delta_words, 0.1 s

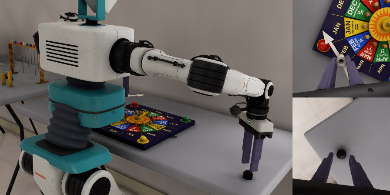R 363 521 1001, 0 100 0, -20 0 98, 45. L -84 471 1609, 0 100 0, -7 0 -100, 25. Base. Camera 573, 1 29 96, 100 -4 0

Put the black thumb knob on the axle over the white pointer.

R right 0 L right 12 down 1 near 28 cw 9 close 25 B500500500
